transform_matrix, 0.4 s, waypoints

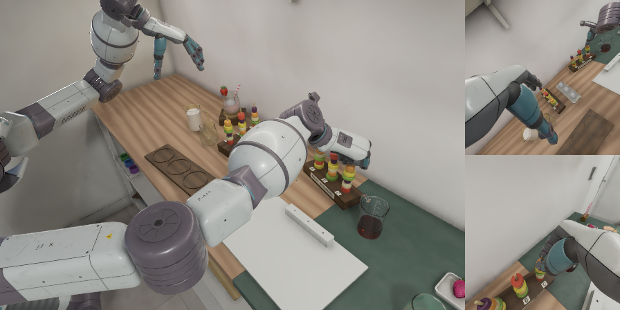R 1083 -120 163, 35 31 -88, 67 -74 0, 0, tips 21 44 153, 24 72 155, 9 54 93. L 689 274 398, 0 0 -100, -100 0 0, 119, tips 21 14 152, 30 -130 154, 6 -130 154. Base. Camera 584 -700 756, 19 78 -60, 94 -32 -11
right matrix: 0.656 0.670 0.347 1.083 0.592 -0.742 0.314 -0.120 0.468 0.000 -0.884 0.163; gripper: 0.000; thumb: 0.021 0.044 0.153; index: 0.024 0.072 0.155; middle: 0.009 0.054 0.093
left matrix: 0.000 -1.000 0.000 0.689 -1.000 0.000 0.000 0.274 0.000 0.000 -1.000 0.398; gripper: 0.119; thumb: 0.021 0.014 0.152; index: 0.030 -0.130 0.154; middle: 0.006 -0.130 0.154
base: 0.000 0.000 0.000

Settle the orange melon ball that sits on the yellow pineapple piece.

right matrix: 0.656 0.670 0.347 1.082 0.592 -0.742 0.314 -0.119 0.468 -0.001 -0.884 0.157; thumb: 0.023 0.058 0.149; index: 0.026 0.059 0.151; middle: 0.008 0.054 0.089
